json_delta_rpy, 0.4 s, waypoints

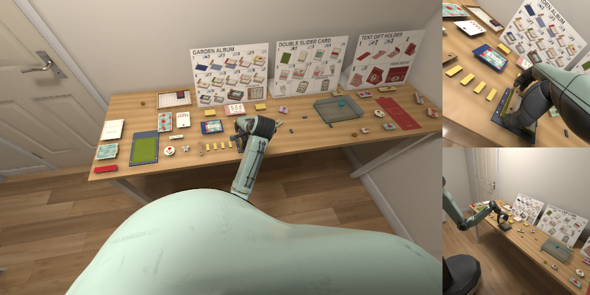R 516 -274 57, 2 -1 -100, 99 -17 2, 77, tips 20 8 149, 31 104 150, 8 104 150, -13 51 68. Base. Head -19 58. Camera 95 -23 720, 51 -18 -84, -33 -94 0

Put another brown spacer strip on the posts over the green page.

{"arm": {"position": {"x": -1.3, "y": -1.6, "z": -2.1}, "grip": 0.55, "thumb": {"thumb_x": 0.6, "thumb_y": 8.2, "thumb_z": 0.1}, "index": {"index_x": -0.6, "index_y": -4.6, "index_z": 0.0}, "middle": {"middle_x": 0.1, "middle_y": -3.3, "middle_z": -0.2}, "ring": {"ring_x": 0.0, "ring_y": 0.0, "ring_z": -0.1}}}
